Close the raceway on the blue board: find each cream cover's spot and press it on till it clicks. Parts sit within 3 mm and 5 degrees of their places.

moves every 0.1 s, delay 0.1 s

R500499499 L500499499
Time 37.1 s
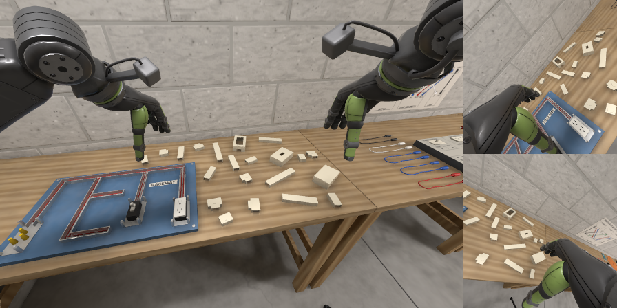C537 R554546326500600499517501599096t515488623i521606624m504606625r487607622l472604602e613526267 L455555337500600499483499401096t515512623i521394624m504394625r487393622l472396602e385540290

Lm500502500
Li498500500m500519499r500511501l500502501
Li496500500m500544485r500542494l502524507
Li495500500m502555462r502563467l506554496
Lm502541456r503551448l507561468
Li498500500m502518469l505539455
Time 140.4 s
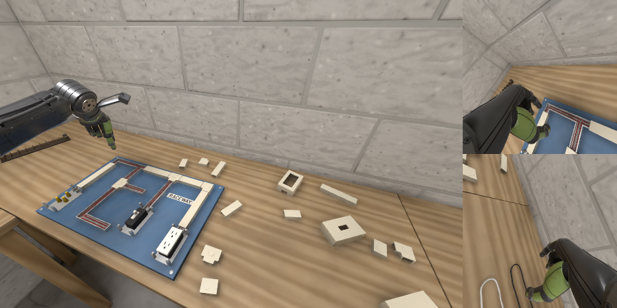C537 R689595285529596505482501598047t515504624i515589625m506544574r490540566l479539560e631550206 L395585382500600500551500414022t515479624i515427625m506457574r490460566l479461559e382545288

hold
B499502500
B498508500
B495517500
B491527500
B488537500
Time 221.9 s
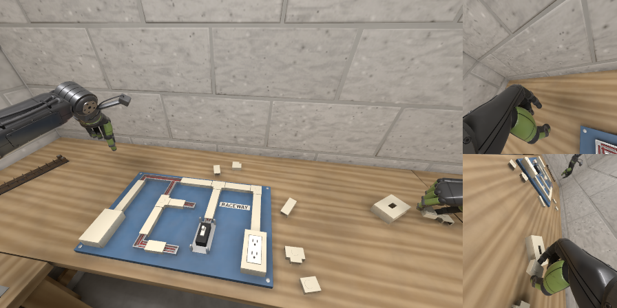C537 R640606327504595530404495529013t515527624i515566625m506544566r490540558l479539553e630567242 L395586382500600500551500414022t515479624i515427625m506457574r490460566l479461559e382546288

R436495490500482501500
R436497490500482501500m500501498r499501499l500501499
R437498491500482501500
R436498491500482501500
R436498490500482500500m500501500r500501499l500501499
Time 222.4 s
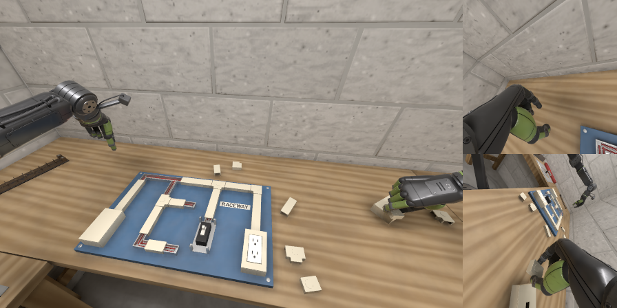C537 R609604323495595530400495500013t515527624i515566625m506544563r490541557l478541552e631567239 L395586382500600500551500414022t515479624i515427625m506457574r490460566l479461559e382546288

R436498490500482500500
R437497491500483501500e493505521
R437497491500483501500
R437498491500482501500
R437498491500482500500
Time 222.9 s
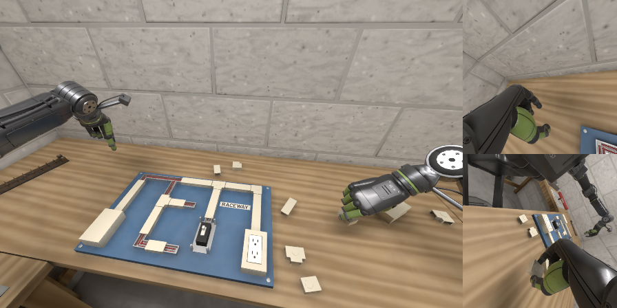C537 R574603319486595527406495467014t515527624i515566625m507545563r490542556l478542551e628570249 L395586382500600500551500414022t515479624i515427625m506457574r490460566l479461559e382546288

R438497491500483500500
R437497491500483501500e475507540
R437498491500482501500e470506542
R437498491500482500500e465505543
R438497491500483500500e460504542
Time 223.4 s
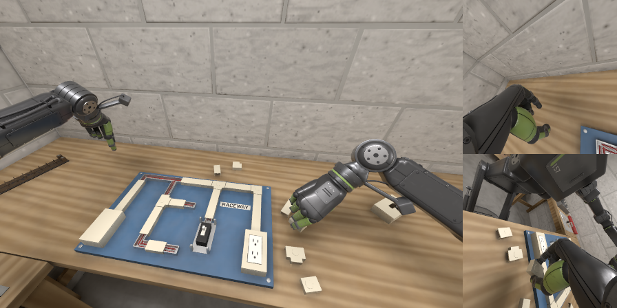C537 R540602314478595521421495438014t515527624i515566625m507545563r490542556l478542551e615575269 L395587382500600500551500414022t515479624i515427625m506457574r490460566l479461559e382546288

R437497491500483501500e456501540
R438498491500483501500
R438497491501483501500
R437497491501482501500
R437497491500482500500
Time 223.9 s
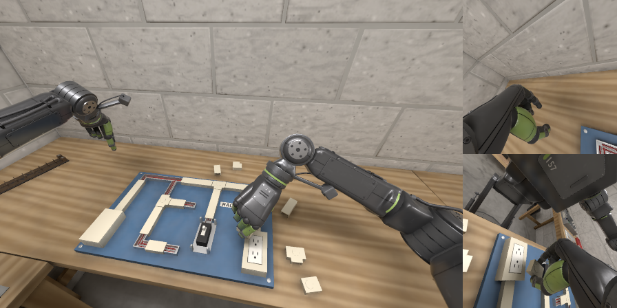C537 R505601310472595512445495416014t515527624i515566625m507545563r490542556l478542551e591576290 L396587382500600500551500414022t515479624i515427625m506457574r490460566l479461559e383546287

R437498491500482500500
R437500491500483501500e433484516
R441508491500484501500e439473511
R449517492501486501500e446473505
R467521494501491501500e462483501
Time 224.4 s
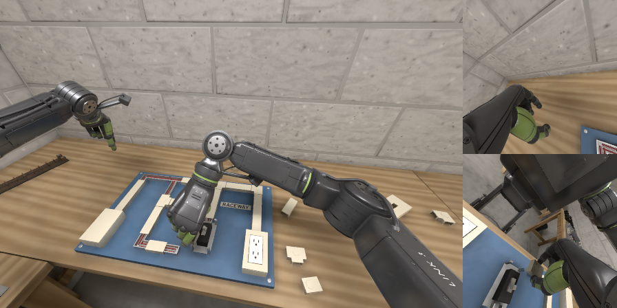C537 R469604305470595501478494403014t515527624i515566625m507545563r490542556l478542551e551566301 L396587382500600500551500414022t515479624i515427625m506457574r490460566l479461559e383545287

R484519497501495501500e480491499
R496511499
hold
hold
hold
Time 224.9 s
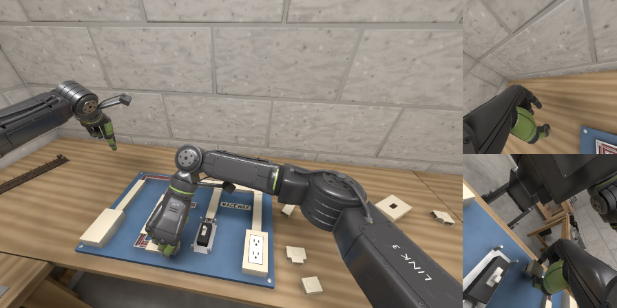C537 R462611304469595500485495401014t515527624i515566625m507545563r490542556l478542551e546564301 L396586382500600500551500414022t515479624i515427625m506457574r490460566l479461559e383545287

hold
hold
hold
R502499499
hold
hold
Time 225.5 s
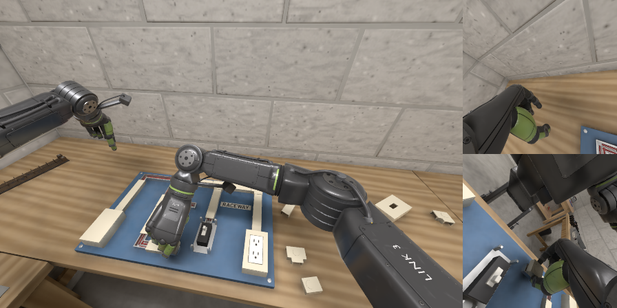C537 R462611304469595500484495401014t515527624i515566625m507545563r490542556l478542551e546565301 L396587382500600500551500414022t515479624i515427625m506457574r490460566l479461559e383546287

hold
R502500499499500500500
R503500499498500499500
R503501499
R502503499
R501504499
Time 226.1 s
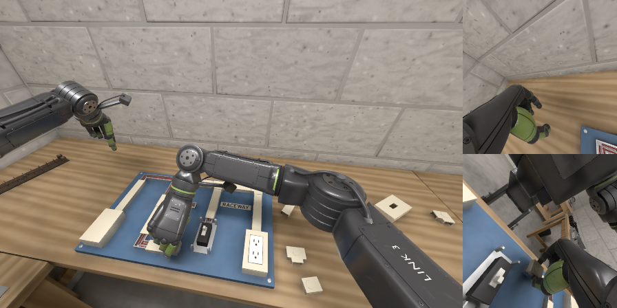C537 R462611304470595499484493401014t515527624i515566625m507545563r490542556l478542551e546565301 L396587382500600500551500414022t515479624i515427625m506457574r490460566l479461559e383546287

R501504499
R501504499
R501504499
hold
hold
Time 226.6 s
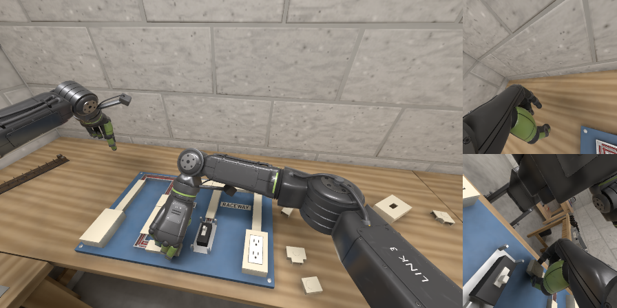C537 R463614304470595499484494401014t515527624i515566625m507545563r490542556l478542551e546567301 L396587382500600500551500414022t515479624i515427625m506457574r490460566l479461559e383546287

hold
R500502498501499501500t501522494i503479493m500499501r500501501l501500501
R500506498t503533487i506468486
R500510499t504537484i507465483r500501500
R500512499t504538483i507464482m500501500
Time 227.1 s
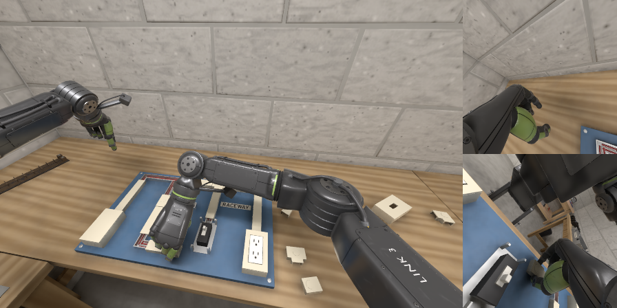C537 R462616304469595499485494401011t515528624i515565625m507544564r490543557l479542552e546568301 L396587382500600500551500414022t515479624i515427625m506457574r490460566l479461559e383546287

R501514498l500500499
R501517498t505537484m500501499
R500517499
R500516498500500499500
R500499499500500500500
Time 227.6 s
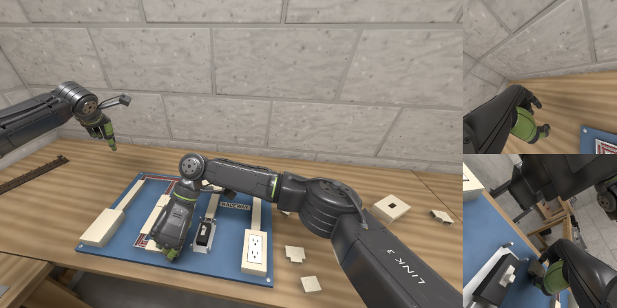C537 R462617305468595500484495401012t513529624i515565625m507545563r490543556l478542551e545569301 L396586382500600500551500414022t515479624i515427625m506457574r490460566l479461559e382546288

hold
hold
R501501499
hold
hold
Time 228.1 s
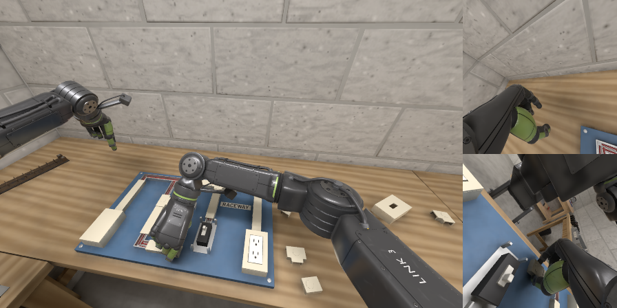C537 R462616305468595499485494401012t515528624i516565625m507545563r490543556l478542551e546569301 L396586382500600500551500414022t515479624i515427625m506457574r490460566l479461559e383546288

R501500499
Rt502522493i503479493
R501499499t500502500i500498500
R501498499t500498500i500502500
Rt500496500i500504500
R501493500t500500499i500500499
R503482500500501500500t500499500i500501500
R514472501500506499500t500488500i500512500m500499504r500498503l500499503e515484504
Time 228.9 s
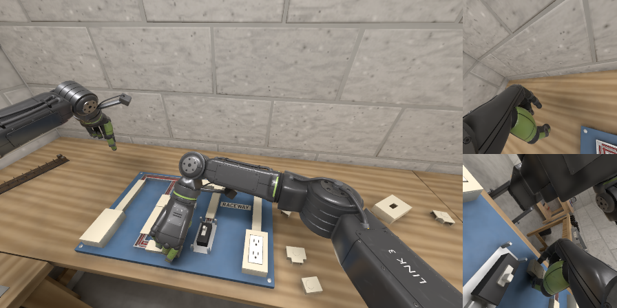C537 R462615305468595499485494401017t515525624i515569625m507545563r490543556l478542551e546569301 L396587382500600500551500414022t515479624i515427625m506457574r490460566l479461559e383546287

R532467504500513498500t500479500i500521500m500498507r500499503e539481504
R548471507500520498500m500498507r500498507l501498506e557483501
R558483508500525497500t500489500m500499507r500499505l500499503e570489493
R562494509499527497500r500500504l500500503e570494486
R563499510498528497500m500501503r500500502l500500502e567497479
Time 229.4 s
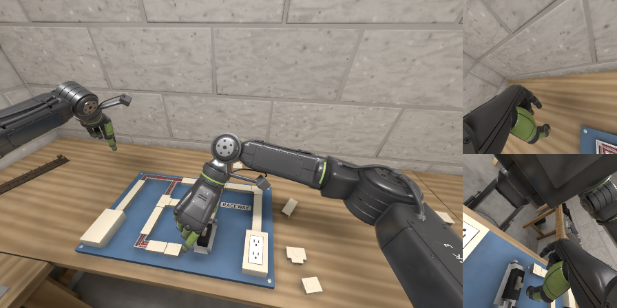C537 R481602308472596508458496410045t515505624i515589625m507543571r490541563l479540556e570561300 L396587382500600500551500414022t515479624i515427625m506457574r490460566l479461559e383546287

R563500511498528497500r500500502e563497473
R563501511498528497500m500500501e559494468
R564502511497528497500r500499501l500500501e554494464
R564500511497528497500
R564499512497528497500
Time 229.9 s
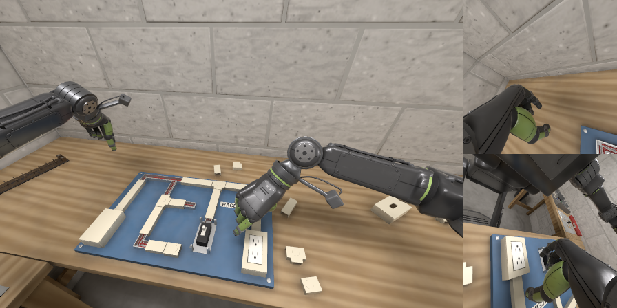C537 R515602315484597516418496443047t515504624i515589625m507543574r490541565l478540558e604558284 L396586382500600500551500414022t515479624i515427625m506457574r490460566l479461559e382546287

R564501512497528498500l501499501
R565502512497529498500e532495458
R564501512497528498500e526493460
R563500513497528499500
R563501513496528499500
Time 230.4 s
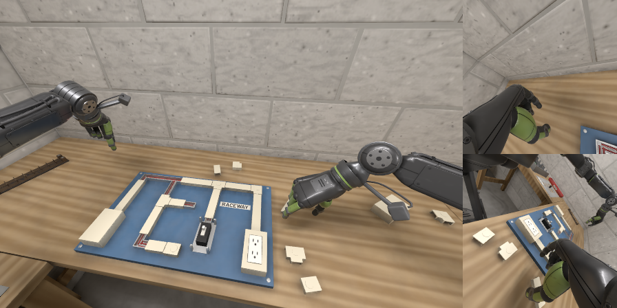C537 R553603322497599515400498498047t515504624i515589625m507543574r490540566l479539560e625556257 L395586382500600500551500414022t515479624i515427625m506457574r490460566l479461559e382546288

R564501513496528500500
R565500513497528500500
R565500512497528500500e509498476
R564501512497528500500e506497481
R564501513497528501500e505498486
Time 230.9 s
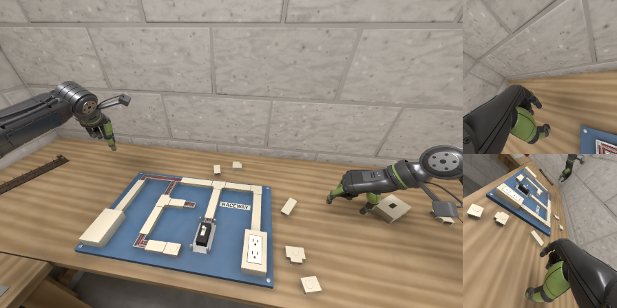C537 R585604328502600508411498545047t515504624i515589625m507543574r490540566l479539560e630556245 L395586382500600500551500414022t515479624i515427625m506457574r490460566l479461559e382546288

R565501513497529501500e502499491
R563501513497528502500e501500496
R561502512497527502500e500500500
R551506510498522501500e499501503
R532512506499514500500e499502504
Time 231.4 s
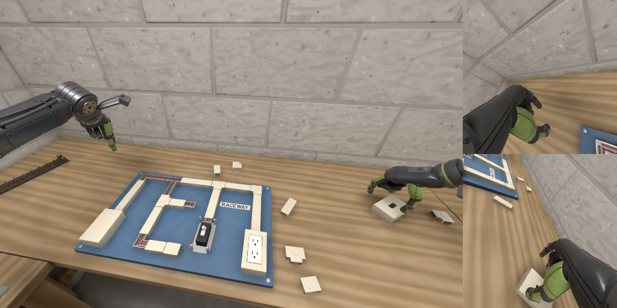C537 R619606335501600501445500584047t515504624i515589625m507543574r490540566l479539560e631556241 L395587382500600500551500414022t515479624i515427625m506457574r490460566l479461559e382546288

R515513502500507500500
R505506501
hold
hold
R499499499500500500500
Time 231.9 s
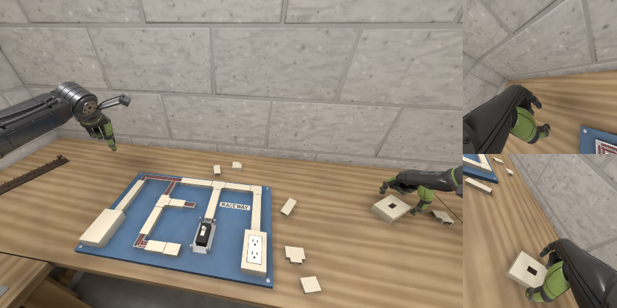C537 R628610337501600500457501590047t515504624i515589625m507543574r490540566l479539560e631557242 L395587382500600500551500414022t515479624i515427625m506457574r490460566l479461559e382546288

R499502499
R498507499
R498511499
R499513499
R499512499t500505500i500494500
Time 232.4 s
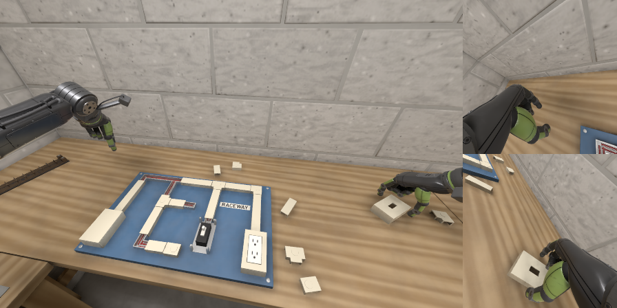C537 R628613337501600500457501590047t515504624i515589625m507543574r490540566l479539560e631558242 L395587382500600500551500414022t515479624i515427625m506457574r490460566l479461559e382546288

R499508499
R500504499t500505500i500494500
Rt500505500i500495500
Ri500495500
Rt500504500i500495500
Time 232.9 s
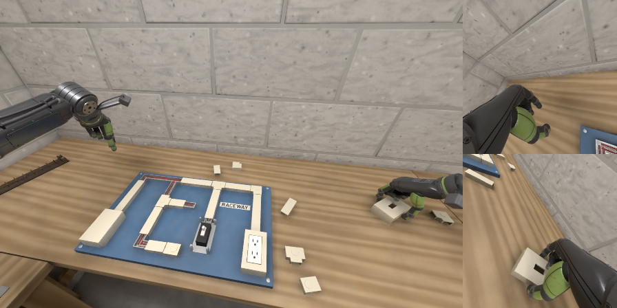C537 R628617336501600500457501590037t515510624i515581625m507543574r490540566l479539560e631559242 L395587382500600500551500414022t515479624i515427625m506457574r490460566l479461559e382546288

hold
Rt501513499i501488499m500500498r500501498l500500498
Rt502521497i502479497m500500497r500500497
Rt502523497i502478496m500500497l501500497
Rt501525496i502476495m500500497r500500497
Rm500500497r500500497l501501497
Rm500500497r500500497
R499498499m500500497r500500497l500500498
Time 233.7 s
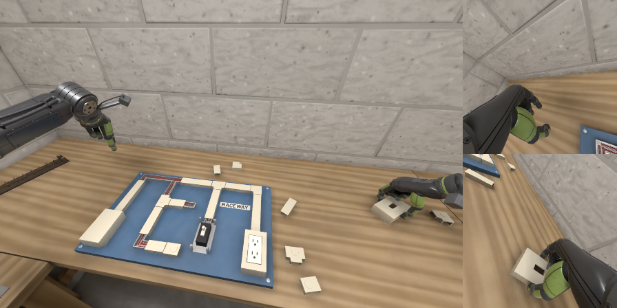C537 R628617336501600500457501590034t515512624i515579625m507543570r490540562l479539556e631559242 L395587382500600500551500414022t515479624i515427625m506457574r490460566l479461559e382546288

R498498499m500500497r500500497l500500498
hold
Rm500500497r499501498l500501498
hold
R500498500
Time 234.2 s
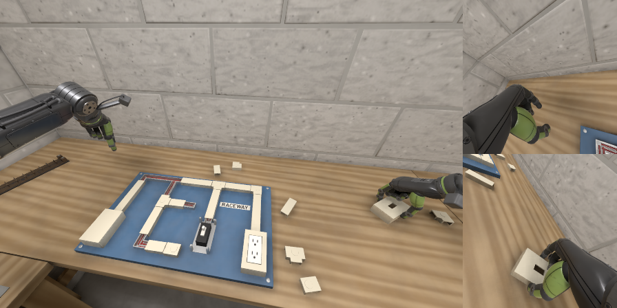C537 R627617336501600500457501590034t515512624i514579625m507543565r490540558l479540553e631559242 L395587382500600500551500414022t515479624i515427625m506457574r490460566l479461559e382546288

R500489499m500501499r500501499l500501499
R499478499
R493465497500499500500
R484455496500497500500m500501499r500502499
R469457494500494500500
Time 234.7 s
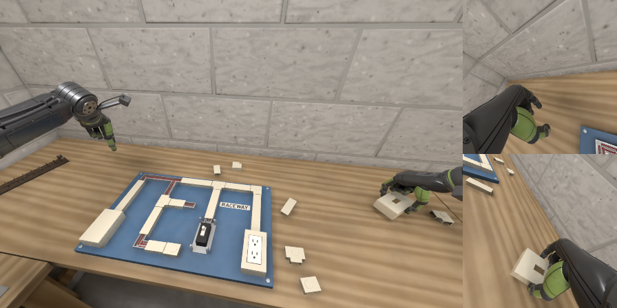C537 R626609336500600500457500590034t515512624i514579625m507544563r490541556l478541551e631557241 L395587382500600500551500414022t515479624i515427625m506457574r490460566l479461559e382546288

R455466492500492500500e500489498
R445481490500490500500e500493499
R441493489500489500500e499497503
R439500489500488500500e498498507
R439499490500488500500
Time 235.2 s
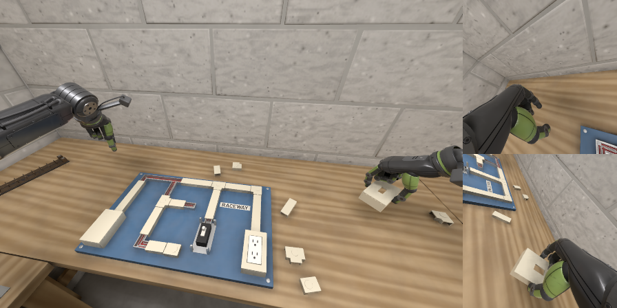C537 R599595332501600500442500581035t515512624i514579625m507545562r490543556l478541551e631553241 L395587382500600500551500414022t515479624i515427625m506457574r490460566l479461559e382546288

R439499489500488501500
R439499489500488501500
R439499489500489501500
R439499489500489500500e489494528
R439499489500488500500e487492530
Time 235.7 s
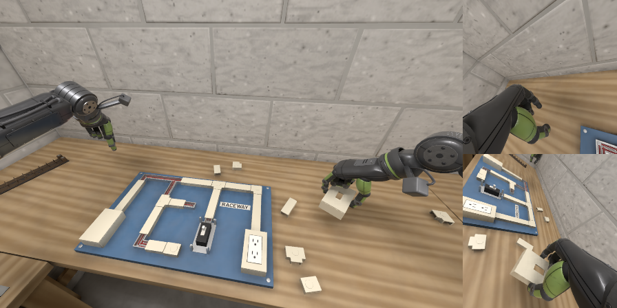C537 R569595328501600500427500568035t515512624i514579625m507545562r490543556l478541551e629552249 L395586382500600500551500414022t515479624i515427625m506457574r490460566l479461559e382546288

R440499490500488501500e483495534
R440500489500489501500e480497536
R440499489500489500500e477494537
R440499489500488500500e473495538
R440499489500488501500e468495538
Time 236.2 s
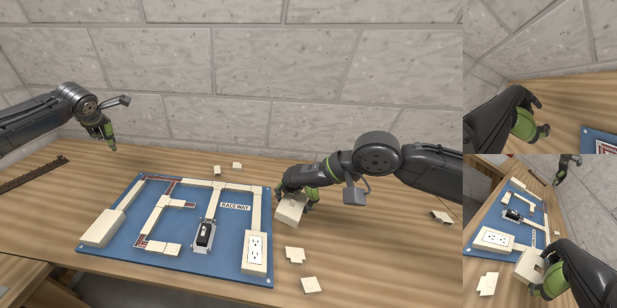C537 R536595323501600500414501551035t515512624i514579625m507545562r490543556l478541551e619549268 L395587382500600500551500414022t515479624i515427625m506457574r490460566l479461559e382546288

R440498489500489501500e464495537
R440499489500489501500e458497537
R440499489501488501500e455496534
R441499490501488500500
R444501490500489500500
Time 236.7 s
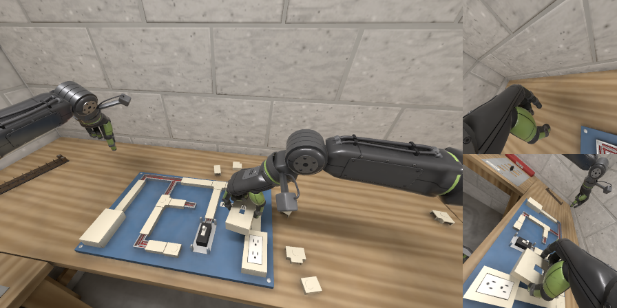C537 R500595317500600500404500528035t515512624i514579625m507545562r490543556l478541551e593545291 L396587382500600500551500414022t515479624i515427625m506457574r490460566l479461559e383546287

R448504490500490501500
R465511493500494501500
R483516496500497501500
R496511498
R501503498
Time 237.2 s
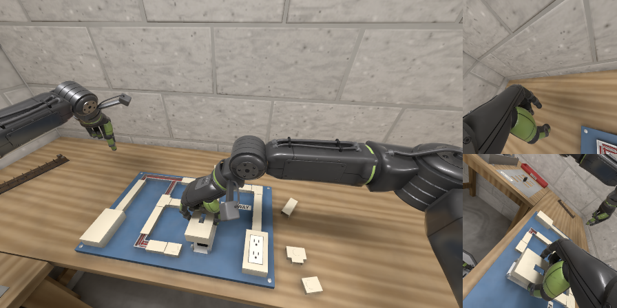C537 R481600314501600500401501516035t515512624i514579625m507545562r490543556l478541551e580548298 L396587382500600500551500414022t515479624i515427625m506457574r490460566l479461559e383546287

hold
R501499499t500524496i503476495
hold
hold
hold
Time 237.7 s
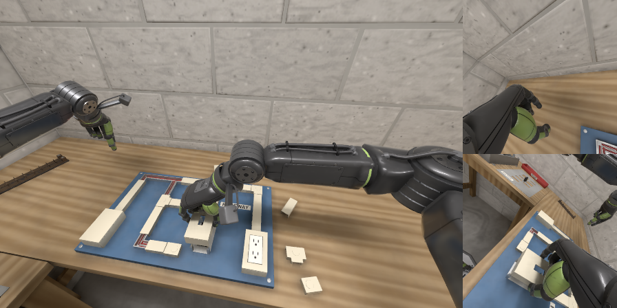C537 R481601314500600500401500516035t513512624i515579625m507545562r490543556l478541551e579549298 L396587382500600500551500414022t515479624i515427625m506457574r490460566l479461559e383546287

R502499499
hold
hold
hold
R501500499500501500500
R501502498499502500500
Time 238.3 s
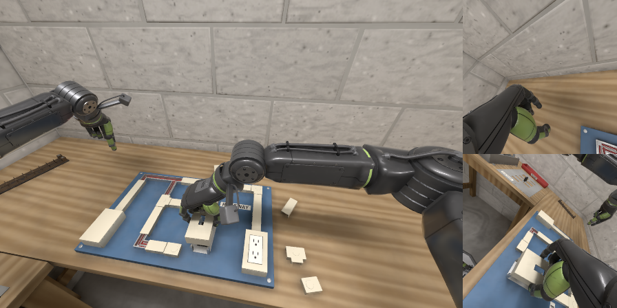C537 R481601314500600500401500516035t513512624i515579625m507545562r490543556l478541551e580549298 L396587382500600500551500414022t515479624i515427625m506457574r490460566l479461559e383546287

R501505498t503524496
R501508498
R501510499e498505501
R501510499e498504501
R501508499e498504501
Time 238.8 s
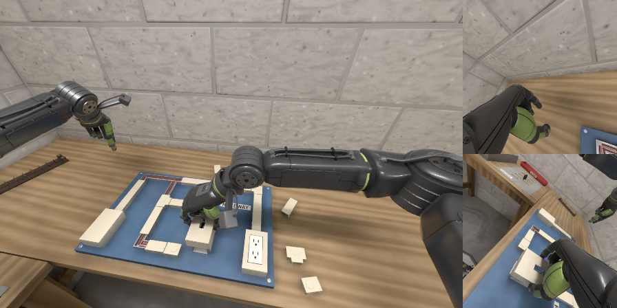C537 R481605314500600499402500518035t514512624i515579625m507545562r490543556l478541551e580552298 L396587382500600500551500414022t515479624i515427625m506457574r490460566l479461559e383545287

R501506499e500502500
R501505499
R501505498
R501505499
R501507499
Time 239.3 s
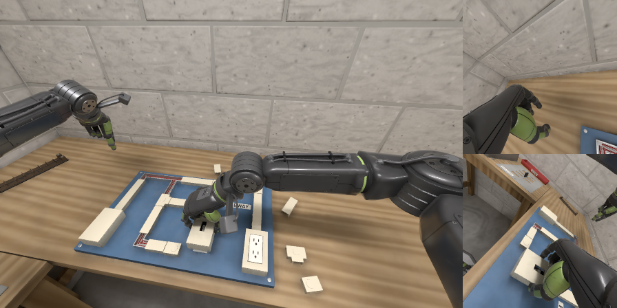C537 R481608314500600499402500518035t514512624i515579625m507545562r490543556l478541551e580552298 L396586382500600500551500414022t515479624i515427625m506457574r490460566l479461559e383545287

R501504499
hold
hold
hold
R501500499499500501500t503535492i504466491
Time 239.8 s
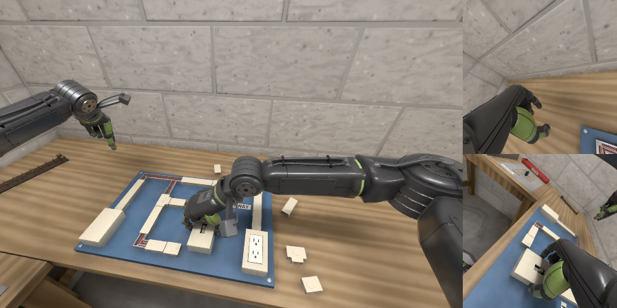C537 R481610314500600499402500518035t514512624i515579625m507545562r490543556l478541551e579553298 L396586382500600500551500414022t515479624i515427625m506457574r490460566l479461559e383545287

R501502499t504539490i505462489
R501504499t504540489i505461488
R500506499
R500510498i504461487
R501512499
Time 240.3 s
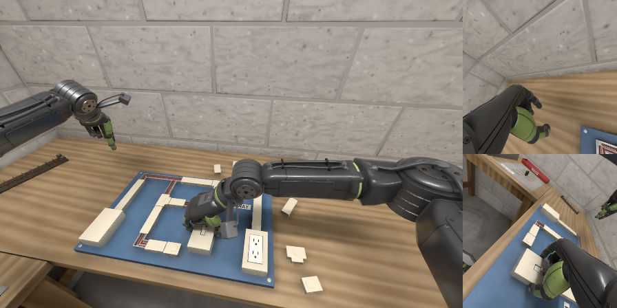C537 R481613314499600498402499518034t514513624i517579625m507545562r490543556l478541551e579555298 L396586382500600500551500414022t515479624i515427625m506457574r490460566l479461559e383545288

R501515498
R500517495
R501517493
R501515493499497499500
hold
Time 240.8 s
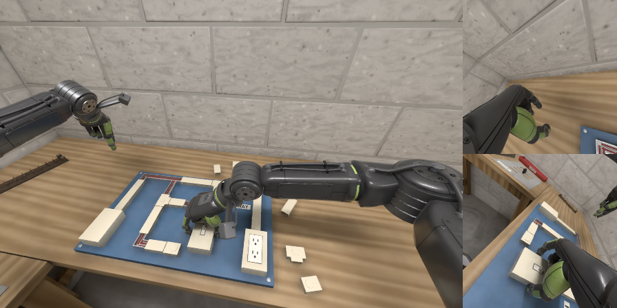C537 R480614316498600499402499520035t517511624i527577625m507545562r490543556l478541551e579556299 L396586382500600500551500414022t515479624i515427625m506457574r490460566l479461559e383545288

hold
R502506494
R502499494t501532494i493471492
R502497494t500511499i496490499
R502497494t501499500i502500500
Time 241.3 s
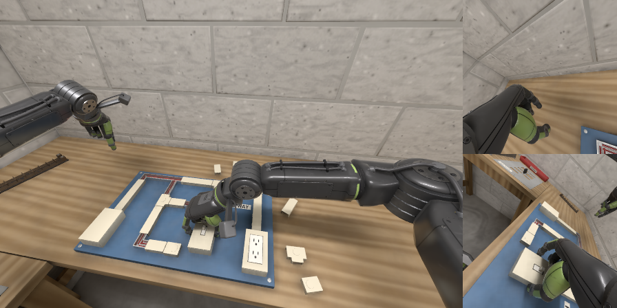C537 R481613314500600498402500519035t515511624i524577625m507545562r490543556l478541551e579556298 L396586382500600500551500414022t515479624i515427625m506457574r490460566l479461559e383545287

R501497496t502496500i504502500
R501495496t502494500i504503500
R502487498t500492500i497509500m500499505r500498504l500500503
R506478500500502500500t498507500i489505500m500498512r500497510l501498509e505484498
R520473504500509500500t498513500i488503499
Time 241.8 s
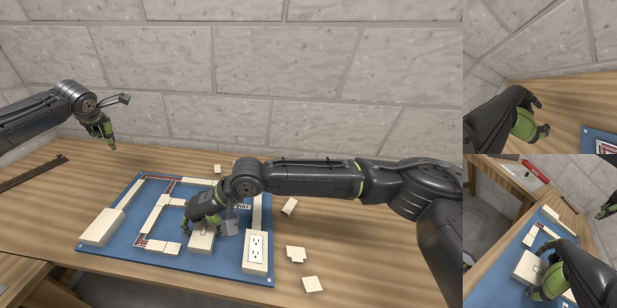C537 R481610314499600498402500518046t516504624i526585626m507544565r490542558l478541553e580555298 L396586382500600500551500414022t515479624i515427625m506457574r490460566l479461559e383545287

R537473507500516500500t500511500i493491499m500500506l501499504
R552483509501521501500t500503500i497496500m500501502l500500501
R559494510501525501500t500502500i499494500
R562500511500527500500t500502500i500495500
R561501511500527500500i500495500e541499468
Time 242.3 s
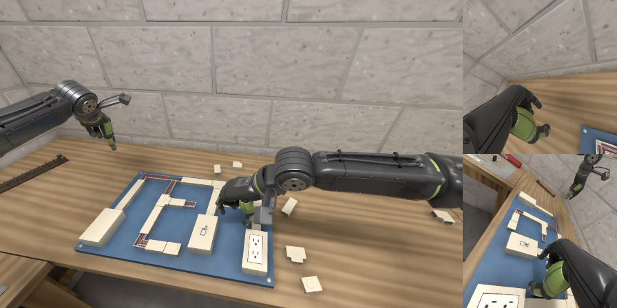C537 R505601319498600499414498551031t515516624i515580625m507544574r490540566l479539559e598547288 L396586382500600500551500414022t515479624i515427625m506457574r490460566l479461559e383545288

R561502511501527500500t501509499i501490499m500500499e537499466
R561501511501527500500t501524495i502477495m500500497r500501498l500500498e533500465
R562501510500527500500t500499500i500501500m499500500r500500501l500499500
R562500509500528499500r500500501l500500501
R562501507501528499500m500500502
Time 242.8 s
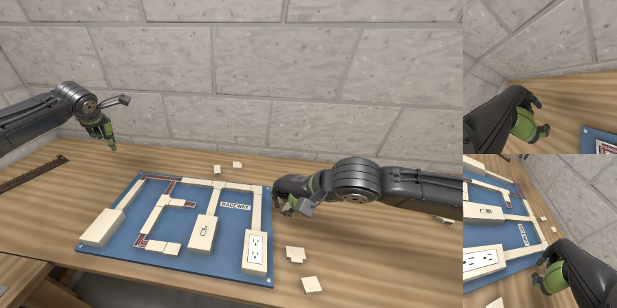C537 R538603325497600501450498587013t516528623i516567624m506544573r490540565l479539559e618548269 L395586382500600500551500414022t515479624i515427625m506457574r490460566l479461559e382546288

R562501507501527499500
R563501507501528500500e515502469
R562500506500528500500
R562500505500528499500
R562501504501528499500
